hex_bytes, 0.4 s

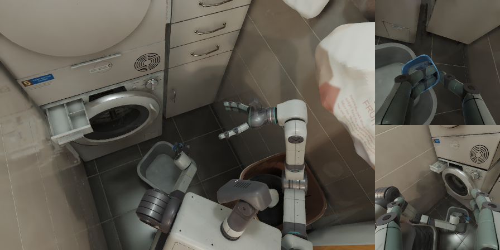R 226 885 430, -86 50 10, 24 23 94, 126, tips 0 -75 146, 12 74 147, -12 74 147. L 132 1676 611, 7 76 65, 87 -37 34, 1, tips 0 8 144, 12 -11 146, -12 -9 146. Camera 1998, 9 91 41, 100 -10 0

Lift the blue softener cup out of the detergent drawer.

8017FA80080080080000080080080080080080080080080088A8066534548B9509FFF8007CC7CD8008277DA8008277E6
